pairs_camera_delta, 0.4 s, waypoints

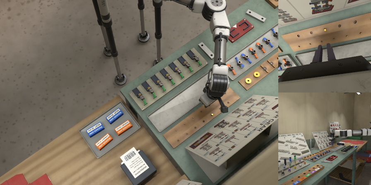R 317 46 1393, 4 36 93, -80 57 -19, 16. Base. Camera 2236, -5 -37 -93

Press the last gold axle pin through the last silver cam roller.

position x=+17 y=+43 z=-8 rotation rx=-0.4 ry=+0.4 rz=-0.1 | base forward=+0 left=+0 turn_left=+0.0
